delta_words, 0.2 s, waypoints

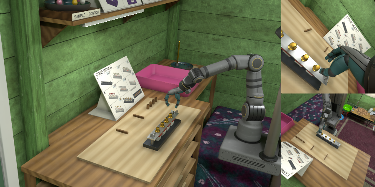R 208 706 1521, 0 100 0, -90 0 44, 33, tips 13 16 105, 18 62 106, 4 63 105. Base. Camera 854, 2 39 92, 100 -5 0

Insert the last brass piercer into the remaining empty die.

R right 18 up 47 near 8 tipaway 0 open 26t500486500i500513500m500513500 B500500500
